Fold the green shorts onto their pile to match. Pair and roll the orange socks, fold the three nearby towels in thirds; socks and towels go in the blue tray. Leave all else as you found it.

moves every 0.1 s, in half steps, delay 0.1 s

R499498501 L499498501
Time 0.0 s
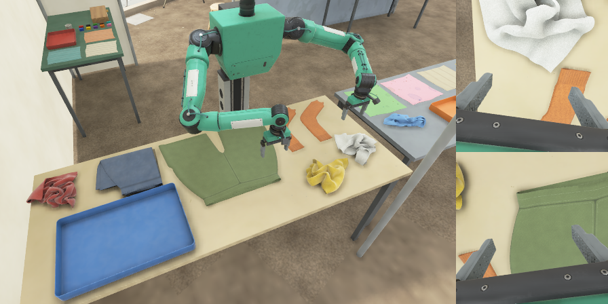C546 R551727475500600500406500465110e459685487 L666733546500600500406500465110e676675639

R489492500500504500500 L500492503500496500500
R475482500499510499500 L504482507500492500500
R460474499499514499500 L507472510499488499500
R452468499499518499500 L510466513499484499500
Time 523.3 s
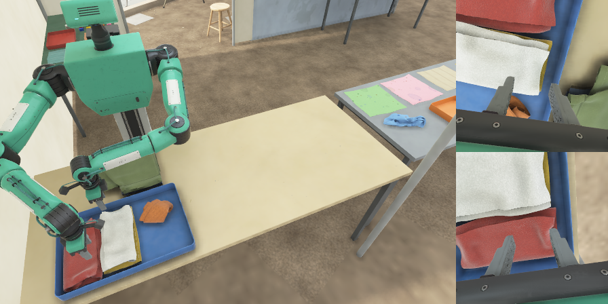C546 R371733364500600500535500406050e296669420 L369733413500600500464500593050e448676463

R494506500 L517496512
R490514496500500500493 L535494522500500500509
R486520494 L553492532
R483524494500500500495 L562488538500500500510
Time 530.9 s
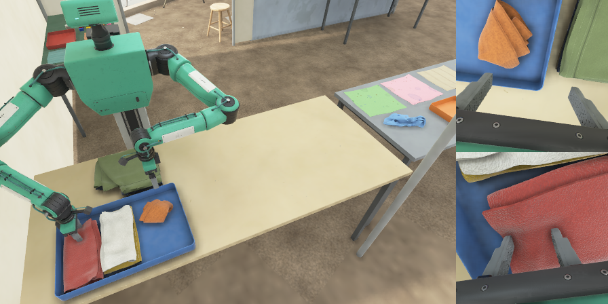C546 R339764397500600500535500406062e258680436 L417726441500600500465500593110e497673489

R497500508500500500497
hold
R498500507
hold
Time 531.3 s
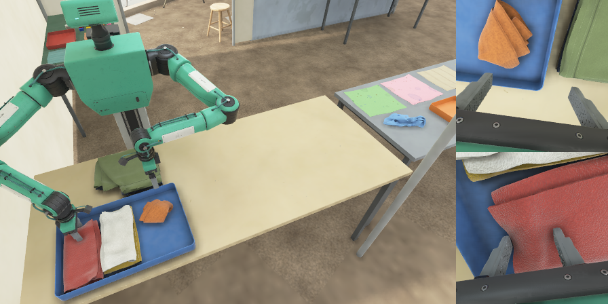C546 R338764398501600499535499406060e258680437 L417726441500600500465500593110e497673489

hold
hold
R500488503501500501503
R500474503
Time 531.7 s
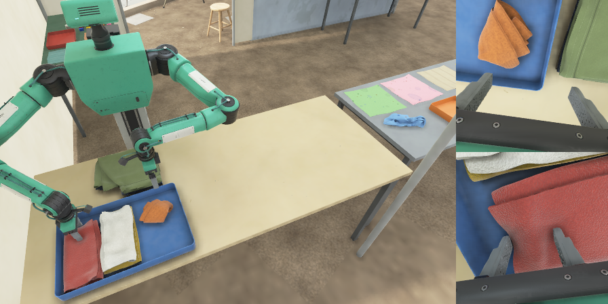C546 R338763398500600500535499407061e258680437 L417726441500600500465500593110e497673489

R500460503
R501448501500500500506e496476496
R504438499e499472493
R507430496500500500517e500472492
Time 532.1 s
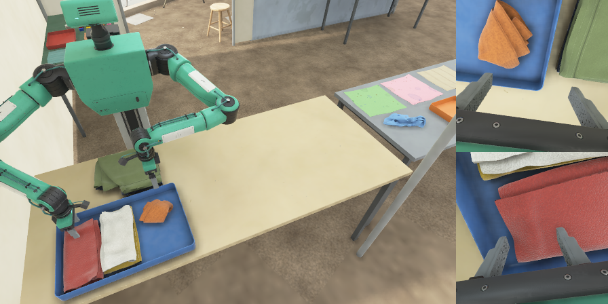C546 R338751398500600500536500407080e256675436 L417726441500600500465500593110e497673489

R513418490
R517410486500500500517
R520412483
R520418483500500500507
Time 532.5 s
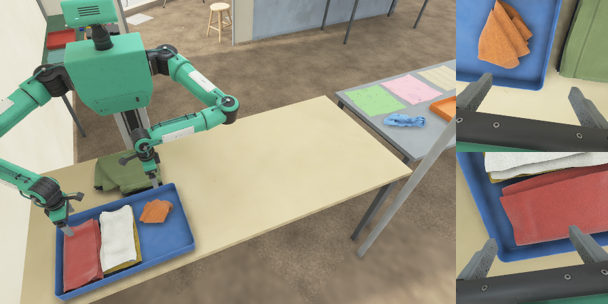C546 R342733394500600500536499407110e257669434 L417726441500600500465500593110e497673489

R516436488
R510458493
R506478497
hold
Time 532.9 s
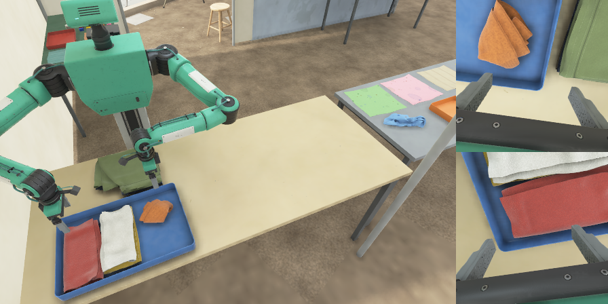C546 R344726392500600500536500407110e259666432 L417726441500600500465500593110e497673489

hold
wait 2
R510498513501506499500 L507502493499504504500
R524496524503512494500 L513506485497510508500
R536494535502514490500e506502497 L520512478496514513500
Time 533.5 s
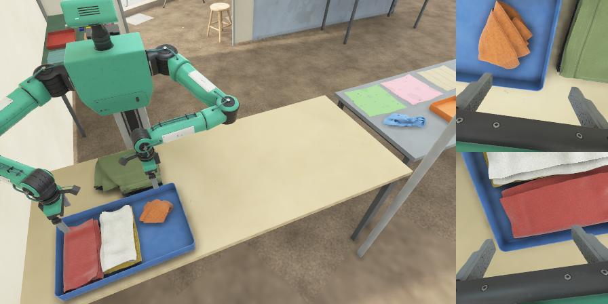C546 R345725394502600501533500405110e259666432 L418726439498600500467500594110e498674490

R542494540503516489500 L522514474494518514500
R547494546503520486500 L523516469494520517500
R553494549505524485500 L525516465494522520500
R554492551503524483500 L529516464495524521500
